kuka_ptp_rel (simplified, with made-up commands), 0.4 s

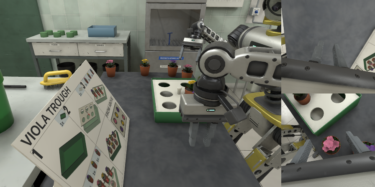R joints 136 131 -109 134 -70 93 -41, 251 -347 146, 37 53 -77, 82 -57 0, 87. L joints 114 57 -110 92 -77 90 -64, 468 320 151, 0 0 -100, 99 -12 0, 25. Torso joints 389. Base. Camera 658 640 466, -11 -87 -47, -99 12 1

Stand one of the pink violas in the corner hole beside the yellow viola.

R: PTP_REL {A1 0.03, A2 0.54, A3 -0.43, A4 -0.07, A5 -0.23, A6 0.22, A7 -0.99}
L: PTP_REL {A1 -0.02, A2 0.03, A3 -0.02, A4 0.08, A5 -0.04, A6 -0.05, A7 0.05}
